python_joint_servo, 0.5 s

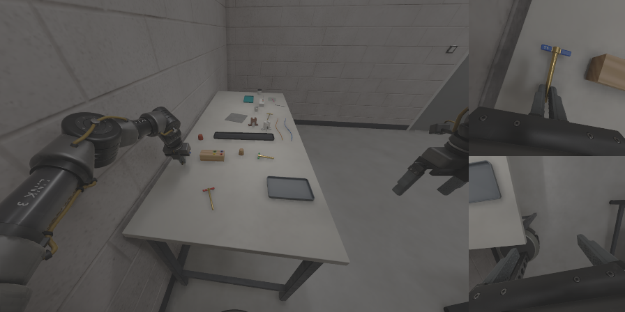R joints -14 128 16 116 -71 32 132, 395 -487 1057, 0 0 -100, 0 -100 0, 110. L joints 97 14 -123 47 -56 15 132, 754 262 855, 30 0 -95, 1 -100 0, 9. Torso joints 668. Base. Camera 137 0 1376, 78 0 -62, -1 -100 0
right.servo_j([-0.251, 2.241, 0.284, 2.016, -1.231, 0.562, 2.299])
right.gripper.move(0.110)
left.servo_j([1.685, 0.238, -2.144, 0.818, -0.980, 0.256, 2.297])
left.gripper.move(0.009)
torso.move(0.668)
base.move(0.000, 0.000, 0.000)

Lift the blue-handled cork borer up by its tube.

left.servo_j([1.847, 0.245, -2.094, 0.853, -1.142, 0.316, 2.269])
left.gripper.move(0.000)
